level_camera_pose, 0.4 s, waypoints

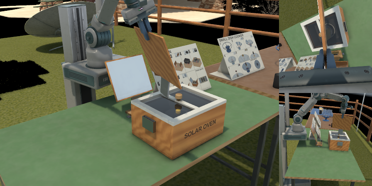R 29 195 997, 35 92 16, -85 38 -37, 6. Base. Camera 656, -1 39 92, 100 2 0
R507549499535592516415538463006 B500500500

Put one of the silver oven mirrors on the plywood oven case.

R490560480534590527429543444000 B500500499
